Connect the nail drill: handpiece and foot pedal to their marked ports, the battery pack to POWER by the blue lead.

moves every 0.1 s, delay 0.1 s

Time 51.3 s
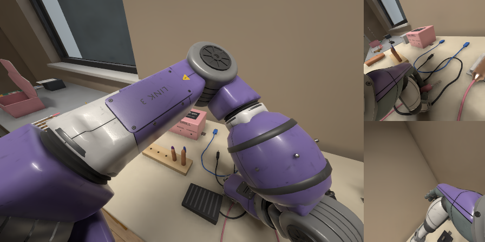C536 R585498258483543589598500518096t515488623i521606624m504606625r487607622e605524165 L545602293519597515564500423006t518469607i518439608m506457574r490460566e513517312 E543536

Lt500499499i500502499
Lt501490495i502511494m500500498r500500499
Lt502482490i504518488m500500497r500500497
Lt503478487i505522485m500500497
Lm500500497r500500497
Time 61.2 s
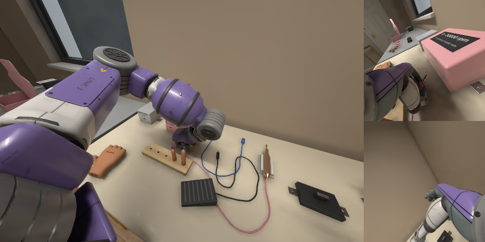C536 R585498258483543589598500518096t515488623i521606624m504606625r487607622e605524165 L505598341509598517589500454000t516459606i519450608m506455562r490456556e459520333 E543536

L499506499
L500504499500499500500
L500502499e503499500
Le504497499
L500501500
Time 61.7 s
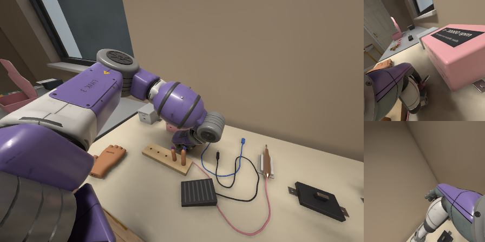C536 R585498258483543589598500518096t515488623i521606624m504606625r487607622e604524164 L505601341508598517590500456000t516459606i519451608m506455562r490456556e460521333 E543536

hold
Lt505479485i505519483
Lt504487492i503511489m500500502r500501502
Lt502504499i500493498m500502507r500503506
Lt501513501i498480500m500501508r500501507
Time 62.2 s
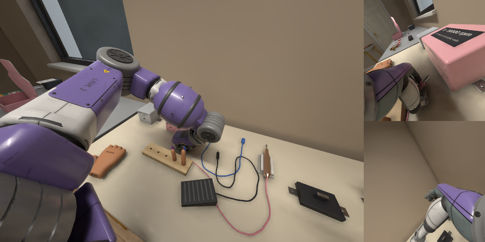C536 R585498258483543589598500518096t515488623i521606624m504606625r487607622e605524165 L505601341508598517590500456000t516459606i519450608m506455562r490457556e460520333 E543536

Lt500517501i497479500r500502507
Lt499514502i497484498m500500506r500501505
Lm500500507
Lt500503500i500499500m500500505
Li500502501
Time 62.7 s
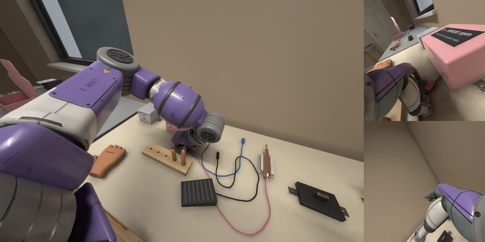C536 R585498258483543589598500518096t515488623i521606624m504606625r487607622e605524165 L505601341508598517590500456019t516476607i517427607m507456572r490460566e460520333 E543536

Li500503501
hold
Lm500500499
hold
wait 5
L500500501500497500500t500499500i500502499
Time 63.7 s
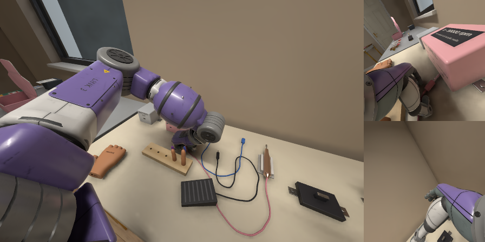C536 R585498258483543589598500518096t515488623i521606624m504606625r487607622e605524165 L505601341508598517590500456019t517477606i517429608m507456574r490460566e460520333 E543536

L500500502501491500500t501496499i501505498m500500499r500500499
L500501503501487500500t500499500i500502500m500501500r500500501
L500501504501486500500t500496499i500504499m500500499r500500499
L500501505501487500500t500500501i500498501m500500501r500500501
L500500504501487500500
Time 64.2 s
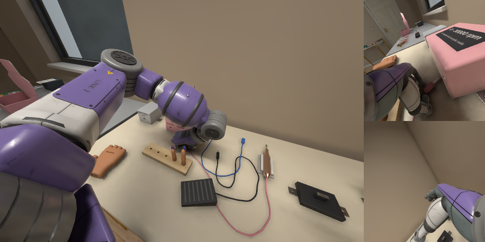C536 R585498258483543589598500518096t515488623i521606624m504606625r487607622e604524165 L504601342506598519596500472015t517474606i517433607m507457574r490460566e462521333 E543536

L500500504501487500500t500502501
L500500504501487500500t500501500
L500501503501489500500
L500501503501491500500
L500501502501494500500
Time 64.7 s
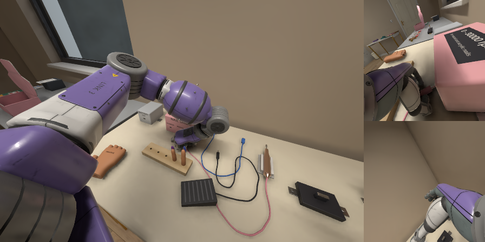C536 R585498258483543589598500518096t515488623i521606624m504606625r487607622e605524165 L504601344501598522600500495016t517475606i517431608m507456574r490460566e465523333 E543536

L500501501500497500500
L500502500
L500503500
L500500500
hold
hold
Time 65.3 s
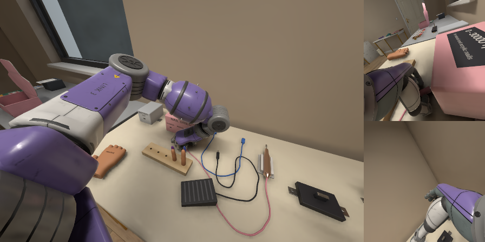C536 R585498258483543589598500518096t515488623i521606624m504606625r487607622e605524165 L504602345499598522600500501016t517475606i517431608m507456574r490460566e465524333 E543536

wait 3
L501501501t500498500i500503500
L502501501t500495500i500505500
L502501500i500505500
Li501505500
Li501505500
Lt500498500i500505500
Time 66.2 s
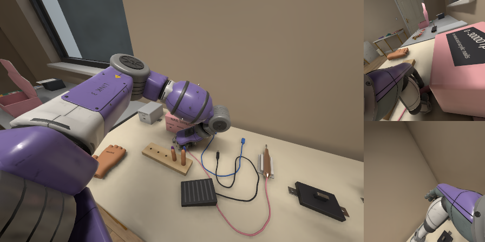C536 R585498258483543589598500518096t515488623i521606624m504606625r487607622e604524165 L505602345500598522600500501009t517471606i518436608m507456574r490460566e466524333 E543536

Lt500498500i500505500
Lt500497500i500505500
Li500503500
Lt501493497i501507496m500500499r500500498
Lt502485492i503514490m500500497r500500497
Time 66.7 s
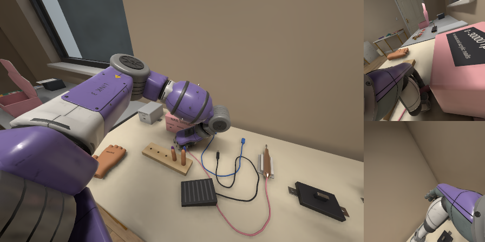C536 R585498258483543589598500518096t515488623i521606624m504606625r487607622e605524165 L505602345499598522600501501004t517469606i518442608m507456574r490460566e466524333 E543536

Lt503479487i505520485
Lt502484492i503516490m500500497r500500497
Lt501488495i502513493m500500497r500500497
Lt501492497i502510495m500500497
L500499499500503500500m500500497r500500497
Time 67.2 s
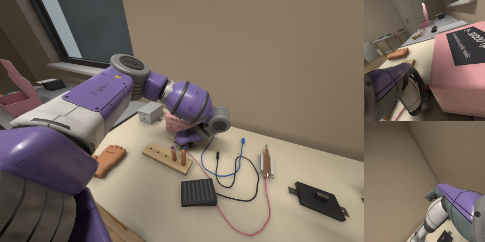C536 R585498258483543589598500518096t515488623i521606624m504606625r487607622e605524165 L505602345499598522600501501001t517466605i519443607m507456570r490460562e466524333 E543536

L499497498500506500500m500500497
L498495497500509499500m500500497r500499497
L499493497499512499500
L499492496499514500500i500511494m500500497r500499498
L499492496500515500500
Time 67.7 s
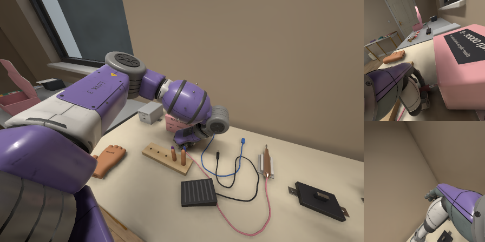C536 R585498258483543589598500518096t515488623i521606624m504606625r487607622e605524165 L505600343503598521599500488002t517466606i521442608m507456566r490459558e463522333 E543536

L500493496501515500500m500499498r500499498
L500494496501515500500t502491496
L500495497500513500500m500499499r500499499
L500496498500510500500
L501497499500507500500r500499500
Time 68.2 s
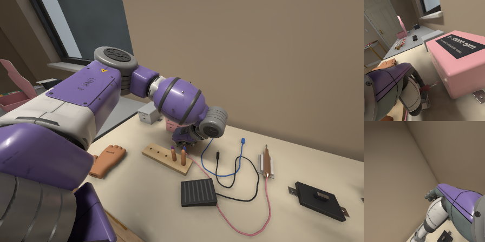C536 R585498258483543589598500518096t515488623i521606624m504606625r487607622e605524165 L505596341509597520592500461002t518466606i518442608m507455563r490458556e459520333 E543536

L501498499501505500500
L500499499500503500500
L500500500500501500500
hold
hold
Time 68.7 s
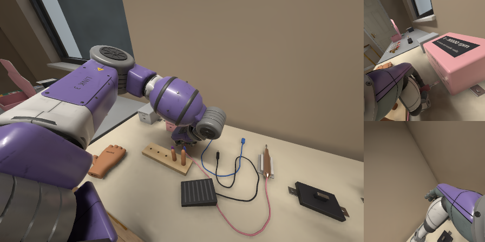C536 R585498258483543589598500518096t515488623i521606624m504606625r487607622e605524165 L505595341510597520589500454003t518466606i518442608m507455563r490457556e457519333 E543536

L501501502500503500500
L502502504500505500500
L502502503
L501501502
hold
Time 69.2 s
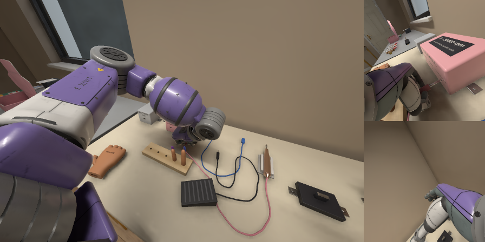C536 R585498258483543589598500518096t515488623i521606624m504606625r487607622e605524165 L506596342511597520587500450003t518466606i518442608m507455563r490457556e457519333 E543536

L500500501
hold
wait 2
L501500501
L501500502
L501500502
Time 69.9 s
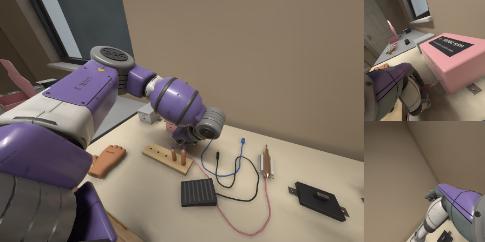C536 R585498258483543589598500518096t515488623i521606624m504606625r487607622e605524165 L506596343511597520587500450003t518466606i518442608m507455563r490457556e457519333 E543536

L501500502
L501500502
L501500502
L501500502
L501500502
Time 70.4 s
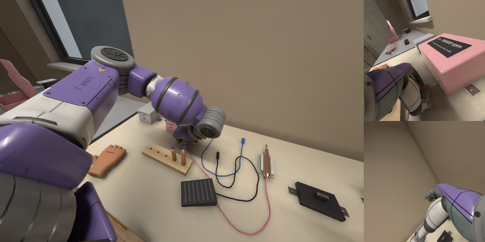C536 R585498258483543589598500518096t515488623i521606624m504606625r487607622e605524165 L506596344511597520587500450003t518466606i518442608m507455563r490457556e458519333 E543536

L501500502
L501500502
hold
hold
hold
L499500500500501500500
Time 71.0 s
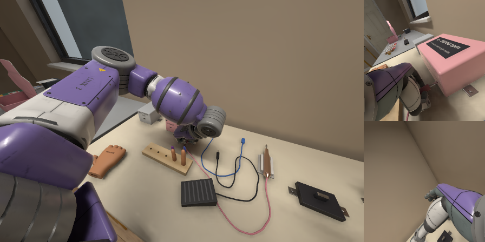C536 R585498258483543589598500518096t515488623i521606624m504606625r487607622e605524165 L507596345511597520587500450003t518466606i518442608m507455563r490457556e458519333 E543536

L499499500499502501500t500491495e501495499
L499499502498500501500e502496499
L501500504499497500500
L502500505500496500500
L502500505500495500500
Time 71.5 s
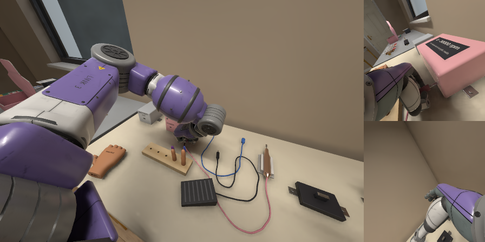C536 R585498258483543589598500518096t515488623i521606624m504606625r487607622e605524165 L507596345510598519587500451002t517466606i518442608m507455563r490457556e458518332 E543536

L503500506500494500500t501490495i502512493
L504500507500494500500t503488494i503514492
L505500508500496500500t504486492i504516490
L505499509t505484491i504518488
L505499510t505482490i504519487
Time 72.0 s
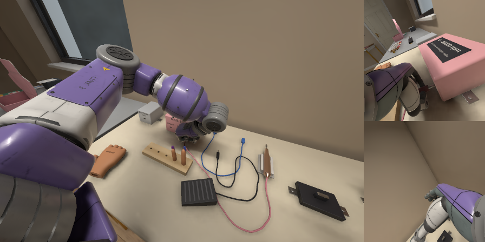C536 R585498258483543589598500518096t515488623i521606624m504606625r487607622e605524165 L508596347508598519591501459001t514465605i518442608m507455563r490457556e461519333 E543536

L506499512t506480489i505521486
L504500510t505480488
L505499511
L504500511
L504501510
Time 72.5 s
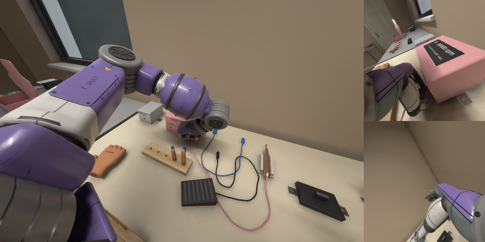C536 R585498258483543589598500518096t515488623i521606624m504606625r487607622e605524165 L510595350508598519591500459001t514465605i518443608m507455563r490457556e462519333 E543536

L502500507
L502500507
hold
hold
hold
L500500504t503489495i502512494
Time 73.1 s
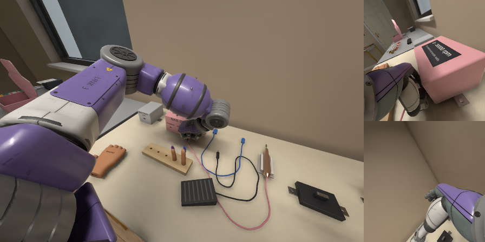C536 R585498258483543589598500518096t515488623i521606624m504606625r487607622e605524165 L510595351508598519591501459001t514465605i518443608m507455563r490457556e463519333 E543536

L499500502t499500500i500501500
L499500501t500501500i500499500
Lt500502500i500499499
Lt501502500i500499499
L499501501t501503500i500498499
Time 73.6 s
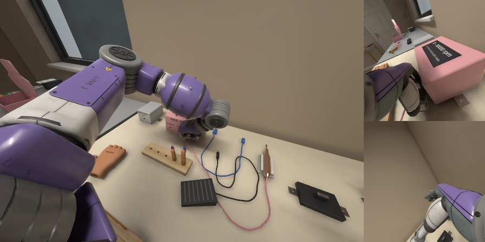C536 R585498258483543589598500518096t515488623i521606624m504606625r487607622e605524165 L510595351508598519591500459005t513467606i518440608m507455563r490457556e463519333 E543536

Lt502507500i499492500m500501504r500502504
Lt503508500i499493500m500502507r500501505
Li499496500m500501508r500501505
L500499500t502501501i500498500m500500506r500501505
L500490498501498499500m500500505r500501505
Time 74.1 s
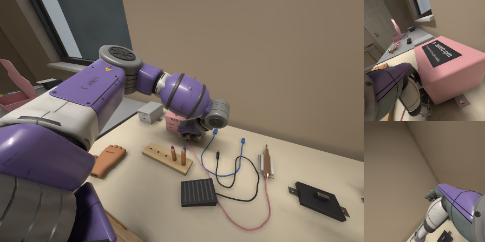C536 R585498258483543589598500518096t515488623i521606624m504606625r487607622e605524165 L510595351508598519591500459016t516476606i517433608m507457570r490458561e462519333 E543536

L501482494502496498500t501498500r500501504
L507480488506496497500
L515482482510497496500
L524487476514497495500e530492496
L530493471515497495500e541494494
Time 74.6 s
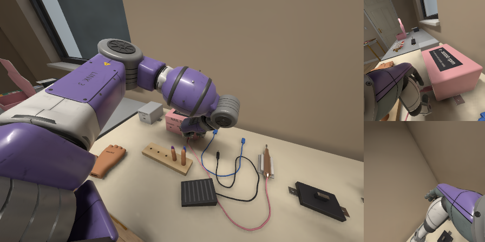C536 R585498258483543589598500518096t515488623i521606624m504606625r487607622e605524165 L514587345512594531593499464015t517474606i517432608m507457574r490460566e464516332 E543536

L534499465512497496500e552494489
L533505462507496498500e553493485
L531511464500496500500e550496482
L526516470494497502500e539501484
L519516481490498502500e524505490
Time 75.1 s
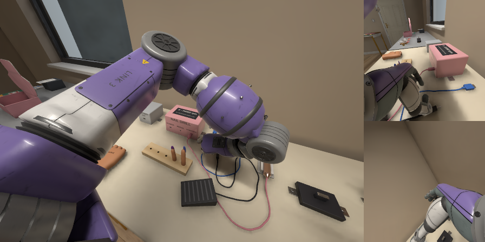C536 R585498258483543589598500518096t515488623i521606624m504606625r487607622e605524165 L532589327513589543595500470015t517474606i517432608m507457574r490460566e490513325 E543536

L510514492489499502500
L504511498491500502500
L502508501494500502500
L501504501497500501500
L500501500
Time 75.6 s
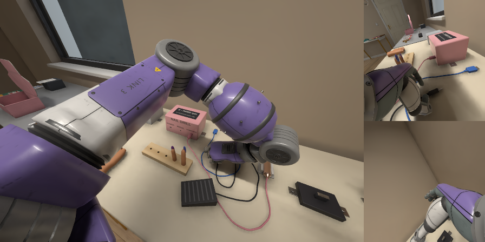C536 R585498258483543589598500518096t515488623i521606624m504606625r487607622e605524165 L536595323509595530596500472015t517474606i517432608m507457574r490460566e497516323 E543536

hold
hold
L501502503
L501504506
L502507509500499500500
L502509510
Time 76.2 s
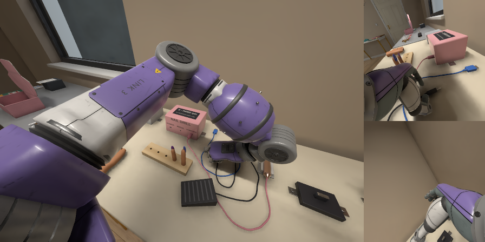C536 R585498258483543589598500518096t515488623i521606624m504606625r487607622e605524165 L536596325509595530596500472015t517474606i517432608m507457574r490460566e497517323 E543536

L502510508
L501510505
L501508502
L500506501
L500503501
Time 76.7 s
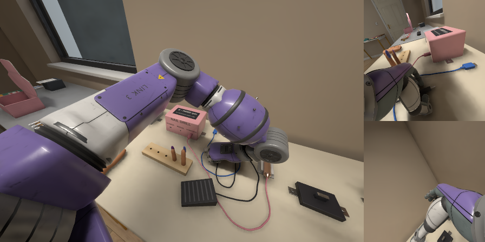C536 R585498258483543589598500518096t515488623i521606624m504606625r487607622e605524165 L537601328508595530596500473015t517474606i517432608m507457574r490460566e497520324 E543536

hold
L500501500
hold
Lt500498500i500503500
Lt500495500i500505500
hold
Li501505500
Li501505500
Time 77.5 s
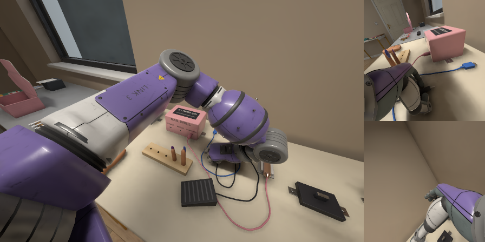C536 R585498258483543589598500518096t515488623i521606624m504606625r487607622e605524165 L537602328509595530596500473009t518471606i518436608m507457574r490460566e497521324 E543536

Lt500498500i501505500
Lt500498500i500505500
Lt500497500i500505500
Lt500496500i500505500
Lt500497499i500503498
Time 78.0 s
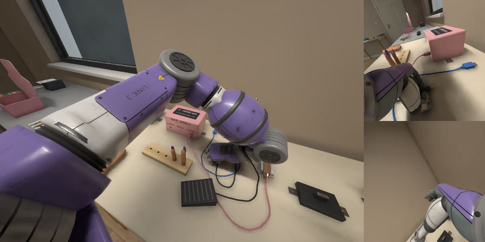C536 R585498258483543589598500518096t515488623i521606624m504606625r487607622e605524165 L537602328509595530596500473003t518468606i518443608m507457574r490460566e497521324 E543536

Lt501489494i502510493m500500498r500500498
Lt502481488i504517487m500500497r500500497
Lt502484491i503515490m500500497
Lt501488495i502512494m500500497r500500497
Lt501491497i502510496m500500497r500500497
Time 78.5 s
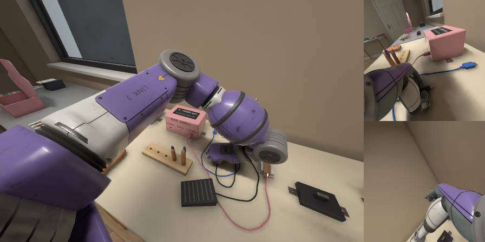C536 R585498258483543589598500518096t515488623i521606624m504606625r487607622e605524165 L537602328509595530596500473000t518465605i519445607m507457571r490459563e497521324 E543536

Lt501491496i501510495m500500497
Lm500500497r500500497
Lt502488493i500512492m500500497
Lt502486492i502514491m500500497r500499497
Li502513492m500500497
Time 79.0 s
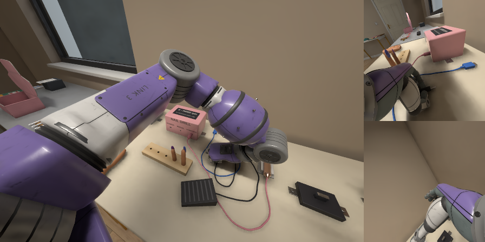C536 R585498258483543589598500518096t515488623i521606624m504606625r487607622e605524165 L537602328509595530596500473000t517465606i519445608m507457567r490459559e497521324 E543536

Lt502491496i502509495r500499498
Lm500499498r500499499
Lr500499499
Lt501490495m500499499r500499499
hold
L500499500
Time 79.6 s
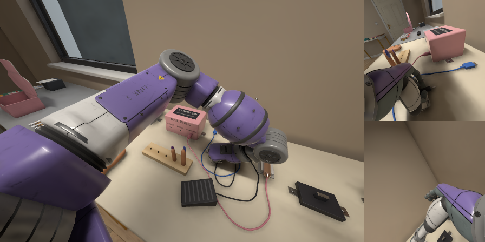C536 R585498258483543589598500518096t515488623i521606624m504606625r487607622e605524165 L537602328509595530596500473000t518465606i520445608m507456563r490457556e497521324 E543536

L500495500
L499489501501501499500
L496482502503501499500
L493476503504501499500
L486473507505503499500
